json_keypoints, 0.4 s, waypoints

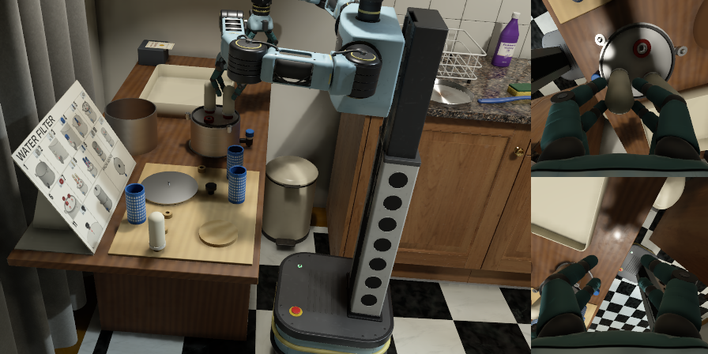R 379 -297 1041, 0 1 -100, -87 -49 -1, 55, tips 18 -36 131, 19 36 131, -19 36 131, -19 -36 131. L 435 -37 997, 0 0 -100, 97 -25 0, 32, tips 19 24 131, 19 -24 131, -19 -24 131, -19 24 131. Base. Camera 193 1479 1681, 6 -84 -54, -99 -12 7
{"right": {"points": [378.3, -297.8, 1161.2, 411.5, -278.6, 1041.4, 345.6, -315.2, 1041.0], "thumb": [18.2, -36.0, 131.0], "index": [18.6, 35.6, 130.9], "middle": [-18.6, 35.9, 130.8], "ring": [-18.6, -36.1, 130.6]}, "left": {"points": [434.4, -37.1, 1116.7, 460.0, -43.9, 996.8, 409.3, -31.0, 996.6], "thumb": [18.5, 24.1, 131.0], "index": [18.6, -24.5, 131.2], "middle": [-18.6, -24.0, 130.9], "ring": [-18.6, 24.5, 130.8]}, "base": [0.0, 0.0, 0.000]}

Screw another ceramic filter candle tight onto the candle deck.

{"right": {"points": [378.2, -297.9, 1161.1, 411.7, -278.7, 1041.4, 345.6, -315.4, 1040.9], "thumb": [18.5, -35.3, 130.8], "middle": [-18.6, 35.5, 130.9], "ring": [-18.6, -36.4, 130.6]}, "left": {"points": [435.1, -37.6, 1117.5, 451.6, -22.0, 997.4, 417.5, -53.3, 997.6], "thumb": [18.5, 19.1, 131.0], "index": [18.6, -19.5, 131.2], "middle": [-18.6, -19.0, 130.9], "ring": [-18.6, 20.5, 130.8]}, "base": [-0.1, 0.2, 0.000]}
